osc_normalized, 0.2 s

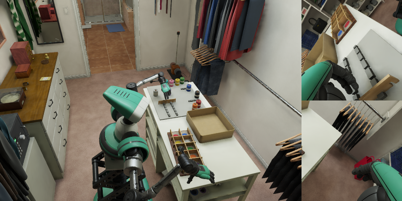R 378 -491 285, 0 0 -100, 100 0 0, 96, tips 15 -12 123, 21 106 124, 4 106 125, -13 107 122, -28 104 102. L 518 516 83, 24 -6 -97, 1 100 -6, 16, tips 15 -31 124, 24 -62 125, 6 -62 126, -10 -40 66, -21 -39 59. Base. Camera -29 -1063 1293, 19 78 -60, 97 -24 0

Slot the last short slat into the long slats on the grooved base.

[0.000, 0.000, 0.000, 0.000, 0.000, 0.000, -1.00, 0.000, 0.000, 0.000, 0.000, 0.000, 0.000, 0.000, 0.000, 0.000, 0.000, 0.000, 0.000, 0.000, 0.000, 0.000, 0.000, 0.007, -0.004, 0.000, 0.000, 0.000, 0.66, 0.000, 0.000, 0.000, 0.000, 0.000, 0.000, 0.000, 0.000, 0.000, 0.000, 0.000, 0.000, 0.000, 0.000, 0.000, 0.000, 0.000, 0.000]
